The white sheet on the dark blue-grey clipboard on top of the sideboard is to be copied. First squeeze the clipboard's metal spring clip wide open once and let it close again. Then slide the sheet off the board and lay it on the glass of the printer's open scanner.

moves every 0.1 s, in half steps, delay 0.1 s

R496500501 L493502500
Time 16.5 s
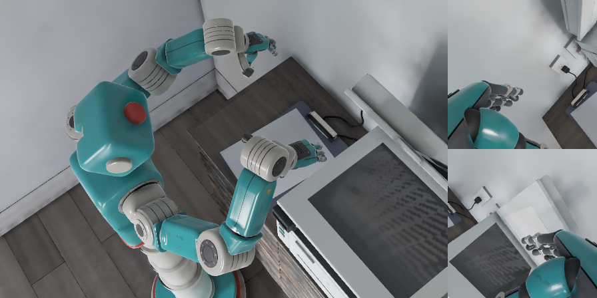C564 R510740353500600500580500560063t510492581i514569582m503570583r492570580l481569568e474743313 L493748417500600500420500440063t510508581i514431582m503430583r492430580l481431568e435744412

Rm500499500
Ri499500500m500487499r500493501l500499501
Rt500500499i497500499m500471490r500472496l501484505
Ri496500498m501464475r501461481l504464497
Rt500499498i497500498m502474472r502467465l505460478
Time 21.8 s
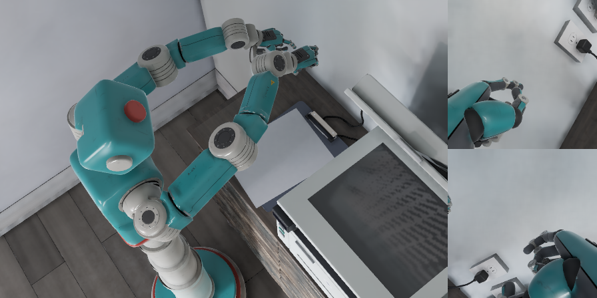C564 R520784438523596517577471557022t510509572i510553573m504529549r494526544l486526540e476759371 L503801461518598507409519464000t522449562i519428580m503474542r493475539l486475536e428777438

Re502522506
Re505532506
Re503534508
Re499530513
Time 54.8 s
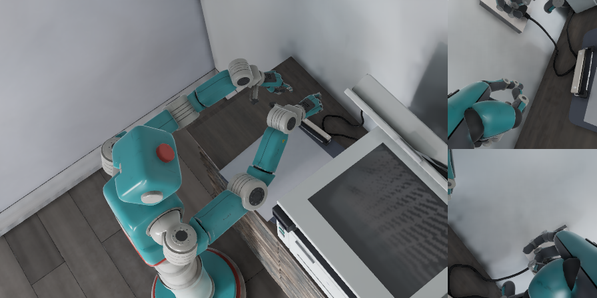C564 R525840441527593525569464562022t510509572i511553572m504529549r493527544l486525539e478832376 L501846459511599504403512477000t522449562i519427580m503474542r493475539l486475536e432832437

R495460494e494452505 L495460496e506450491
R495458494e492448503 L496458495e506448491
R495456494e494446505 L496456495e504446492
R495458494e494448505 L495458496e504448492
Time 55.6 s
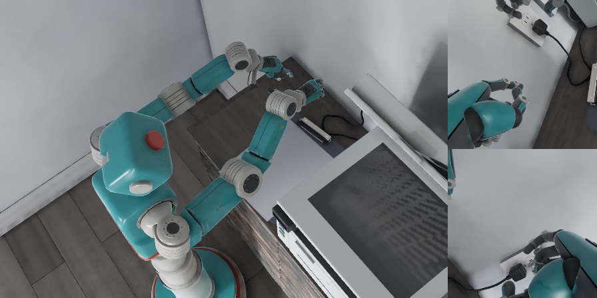C564 R525823441527593525569464562022t510509572i511553572m504529549r493527544l486525539e476812377 L501829459511599504403512477000t522449562i519427580m503474542r493475539l486475536e433813435

R495460494e495450504 L494458495e506450491
R494460492e495450504 L494460495e504450492
R492456493e494446505 L495456494e506444491
R492454493e494442505 L495454494e506442491
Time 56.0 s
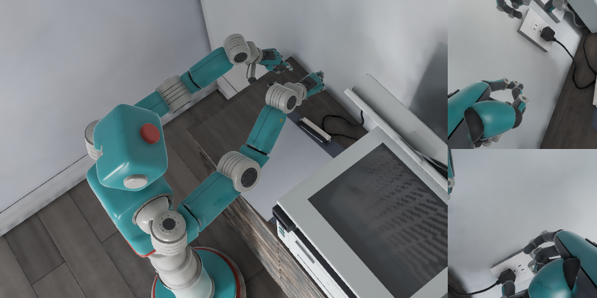C564 R526814441527593525569464562022t510509572i511553572m504529549r493527544l486525539e475803377 L501820459511599504403512477000t522449562i519427580m503474542r493475539l486475536e433804435

R495454494e495440504 L494454495e504442492
R495454494e495440504 L494454495e505444494
R494456492e495446504 L494458495e505446494
R494456492e495448504 L494456495e506446491
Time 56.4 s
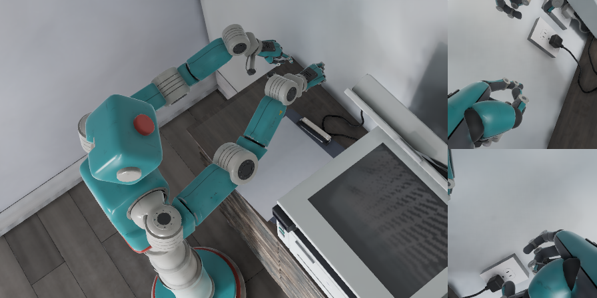C564 R526805441527593525569463562022t510509572i511553572m504529549r493527544l486525539e474791377 L501811459511599504403512477000t522449562i519427580m503474542r493475539l486475536e433794434

R494456492e495446504 L494456495e506446491
R492456493e495446504 L494456495e505446494
R491464492e497452502 L492462493e505452494
R493466490e497454502 L492466493e504454492
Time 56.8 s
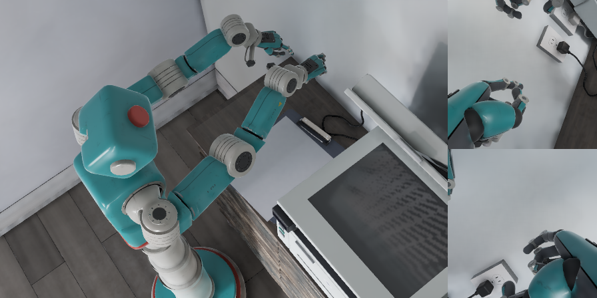C564 R526796441527593525569464562022t510509572i511553572m504529549r493527544l486525539e473781377 L501802459511599504403512477000t522449562i519427580m503474542r493475539l486475536e433784433

R493468490e497454502 L492470493e502454493
R491476492e497462502 L494474495500500500500e504462495
R493484490e498476504 L492482496
hold
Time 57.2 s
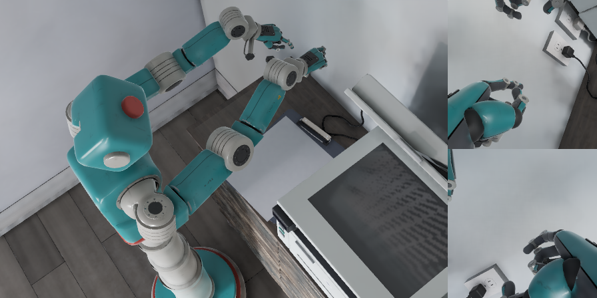C564 R525789441527593525569464562022t510509572i511553572m504529549r493527544l486525539e473774377 L501796459511599504403512477000t522449562i519427580m503474542r493475539l486475536e433776432

hold
L492498493
hold
L492498493
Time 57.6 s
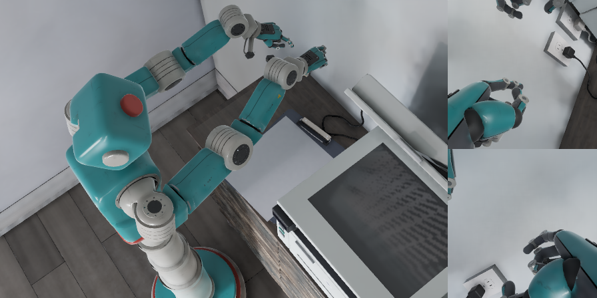C564 R526789441527593525569464562022t510509572i511553572m504529549r493527544l486525539e473773378 L501795459511599504403512477000t522449562i519427580m503474542r493475539l486475536e433775432

hold
Rt500499502i499502503
Rt501496506i499506507
Rt500490509i499512509
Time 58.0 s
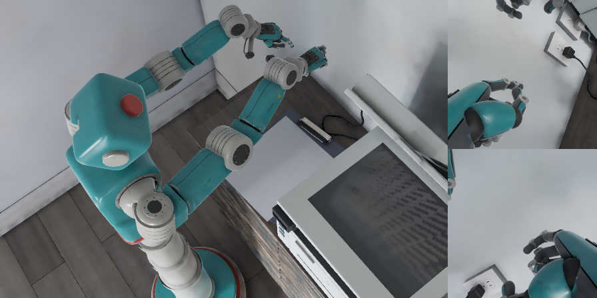C564 R526789441527593525569464562022t510509573i510553573m504529549r493527544l486525539e473773377 L501795459511599504403512477000t522449562i519427580m503474542r493475539l486475536e433775432

Rt500486507i500513506
Rt500488503i501509502
hold
hold
